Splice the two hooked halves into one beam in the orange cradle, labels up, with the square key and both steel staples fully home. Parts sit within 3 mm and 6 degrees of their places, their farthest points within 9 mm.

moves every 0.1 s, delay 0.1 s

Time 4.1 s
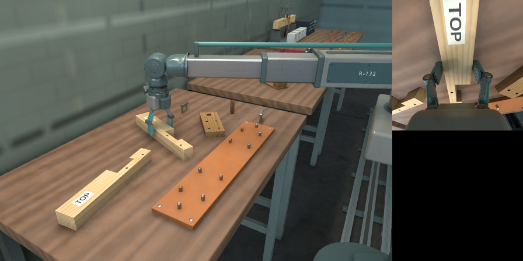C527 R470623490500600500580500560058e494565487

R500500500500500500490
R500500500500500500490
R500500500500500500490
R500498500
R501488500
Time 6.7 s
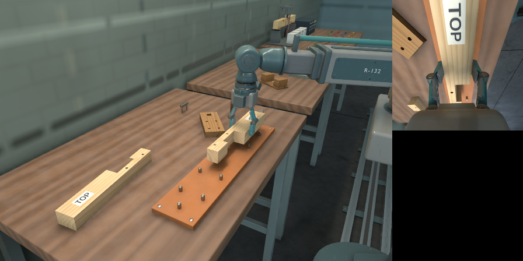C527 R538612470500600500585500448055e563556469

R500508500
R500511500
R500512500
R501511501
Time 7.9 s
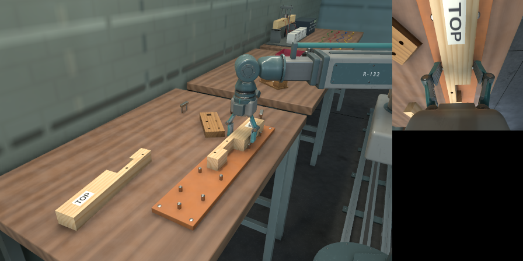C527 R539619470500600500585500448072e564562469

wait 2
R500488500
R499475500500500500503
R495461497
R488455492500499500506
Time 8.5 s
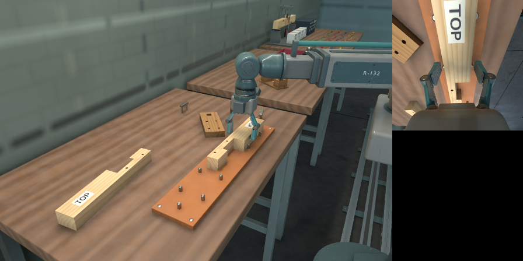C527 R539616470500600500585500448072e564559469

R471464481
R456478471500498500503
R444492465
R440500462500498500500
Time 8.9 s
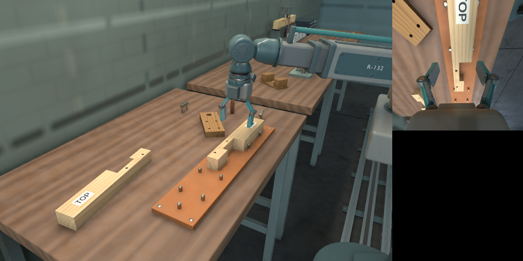C527 R531603465500600500586500449081e555549465

R440503461500498500500
R440504461500498500500
R440504461499498500500
R440505462499498500500
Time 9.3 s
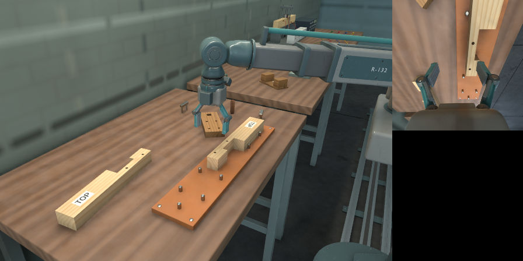C527 R510603452500600501587500451081e535549454

R440505461499498501500
R441504461500498501500
R441504461500498501500
R441504462500498500500
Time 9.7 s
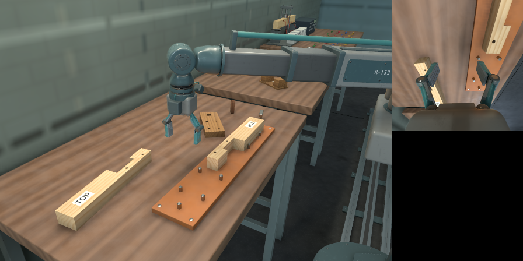C527 R489605439500600500588500453081e514550443

R440505462500498500500
R440505462500498500500
R440504461500498501500
R441504461499498501500
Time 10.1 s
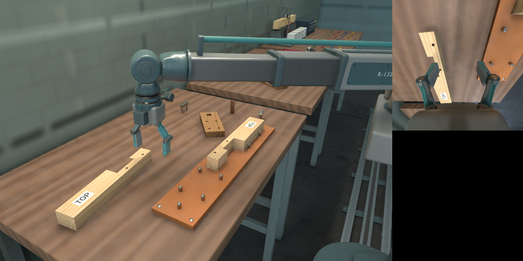C527 R468607427501600500589500455081e493551431

R443506463499498500500
R448508466500498500500
R460512474
R473514483
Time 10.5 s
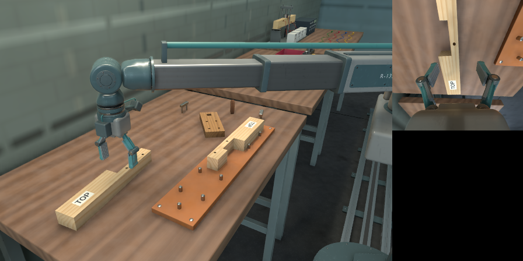C527 R448609414501600500591500457081e472553420

R486511492
hold
hold
hold
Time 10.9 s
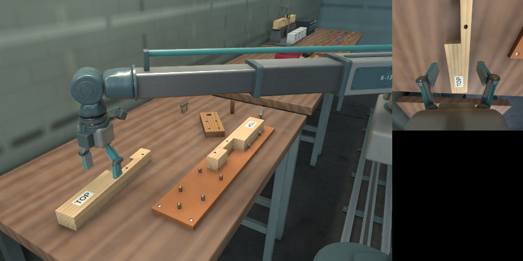C527 R441612410500600501591500458081e465556416

hold
R500508499499499500493
R500515499
R501521499
R500522500500500500500
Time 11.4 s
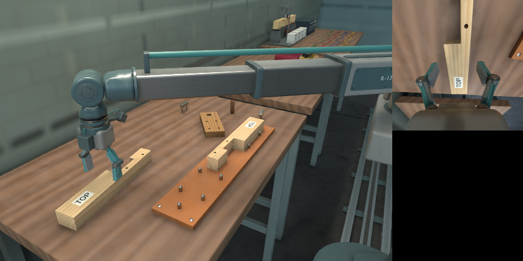C527 R441615410500600500591500459079e465558416

R500520500
R500516500
R500510500
hold
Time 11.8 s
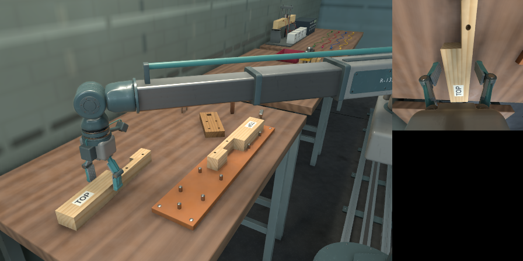C527 R441622410500600500591500459074e466564416

hold
R500500500500500500460
R500500500500500500460
R500500500500500500460
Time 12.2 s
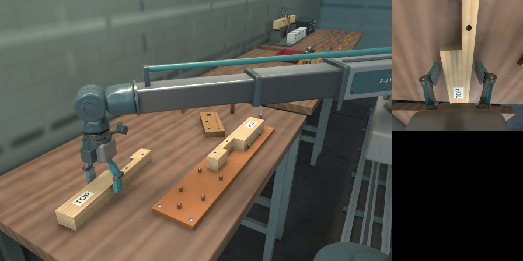C527 R441623410500600500591500459073e466565416

R500500500500500500460
R500500500500500500460
R500500500500500500490
R500498500500500500490
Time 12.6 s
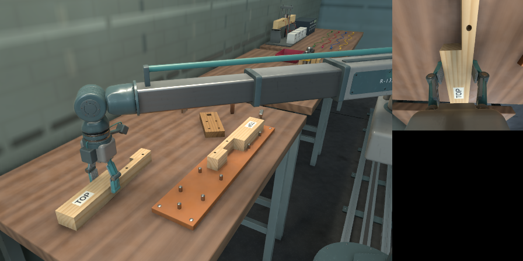C527 R441623410500600500591500459056e466565416

R500488500500500500490
R503478501
R519471503500501500500
R539471507500502500500
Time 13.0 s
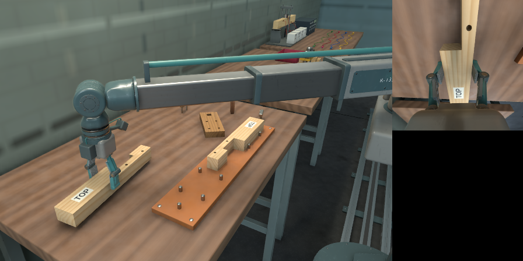C527 R442618410500600500591500459055e466563416

R555475509500503500500
R564479511500503500500
R567482512500503500500
R568484512500503500500
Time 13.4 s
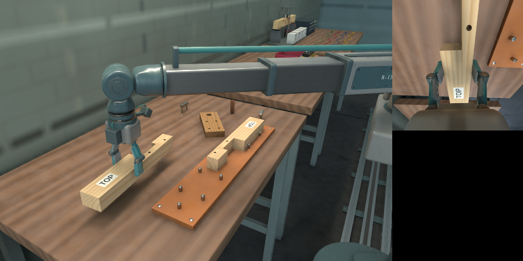C527 R460610413500600500590500456055e482555418

R568484512500503500500
R568484512500503499500
R568485512500503499500
R567486512500504499500
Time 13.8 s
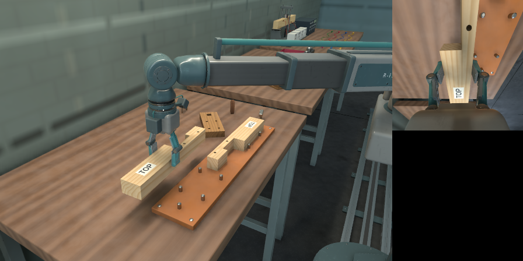C527 R483605416500600500588500452055e505550422

R565489511
R559494511500503500500
R543505508
R526513505
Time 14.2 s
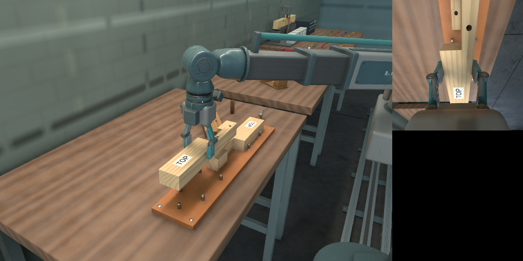C527 R505602420500600500586500449055e527548426

R511512501
R504507500
hold
R500499500
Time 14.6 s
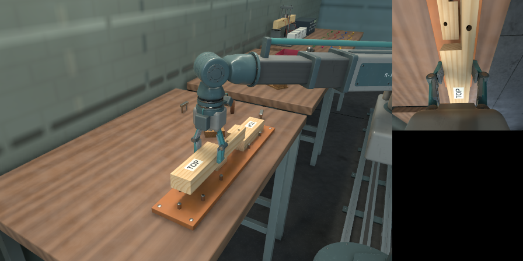C527 R510606420500600500586500449055e534551427

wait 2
R500505500
R500511501
R500515502
R500513503
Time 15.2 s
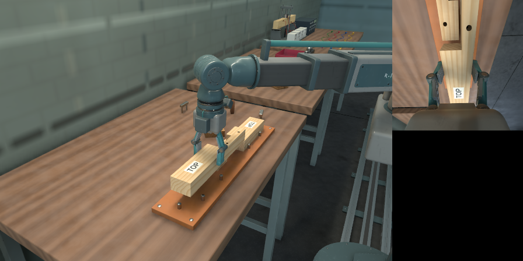C527 R509608420500600500586500449055e534552427

R500511503
R500509503
R500510502
R500511501
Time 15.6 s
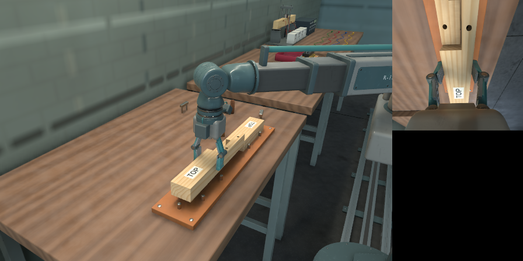C527 R509613421500600500586500449055e534556428

R500512500
R500512500
R500510500
R500509500500500500516
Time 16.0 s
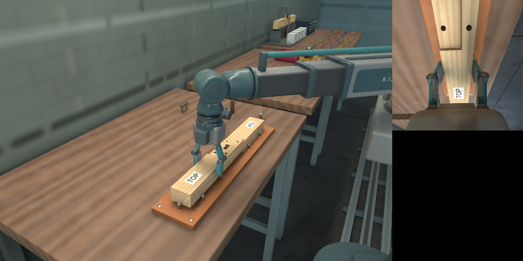C527 R509617421500600500586500449055e534560428

R500506500
hold
hold
hold
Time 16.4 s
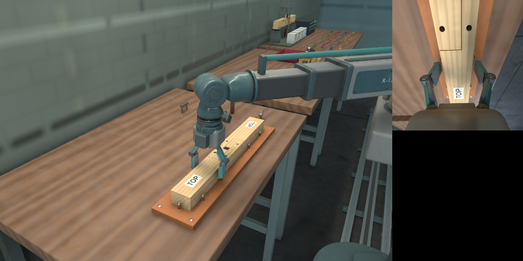C527 R509619421500600500586500449072e534562428

hold
R500489500
R500476501500500500490
R501461505
R503454512500499500479
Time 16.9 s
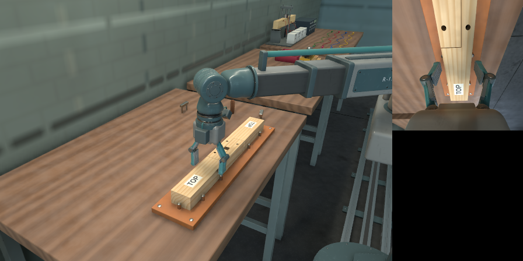C527 R509614422500600500586500449071e534559428

R507462530500496500500
R511475548500493500483
R514488561500492500500
R515496567500491500500
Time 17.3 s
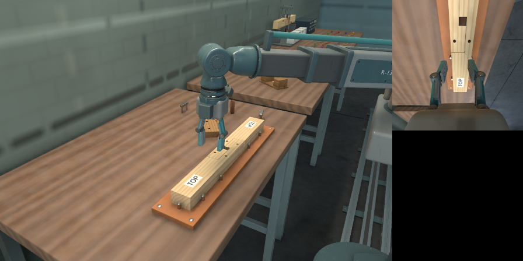C527 R512602433500600500588500453040e536548435

R515499568501491500500
R515501568501491500500
R515501568501491500500
R515501567500491500500
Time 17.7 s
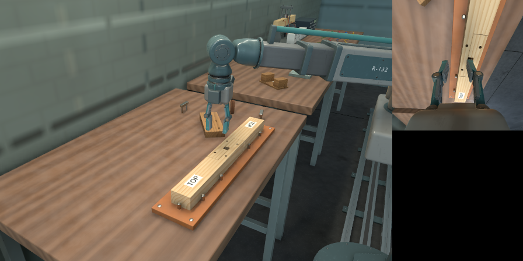C527 R518602456500600500593500463040e542548455

R515501567500491500500
R516501567501491500500
R516501568501490500500
R515500568501490500500
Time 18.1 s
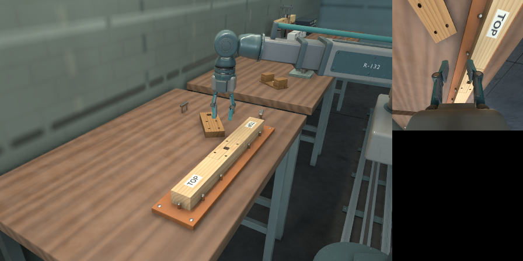C527 R523602479500600499596500473040e548548474

R515500568501491500500
R515501567501491500500
R515501567501491499500
R515501567501491499500
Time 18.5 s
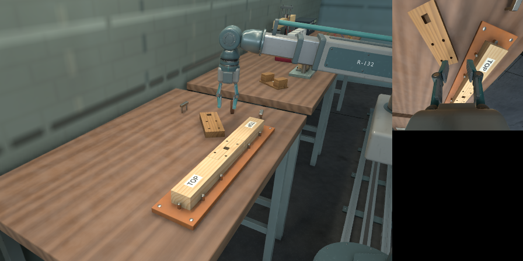C527 R529602502499600500599500484040e553548493

R515501568501491500500
R515501567500491500500
R515503564500491500500
R513505559501492500500
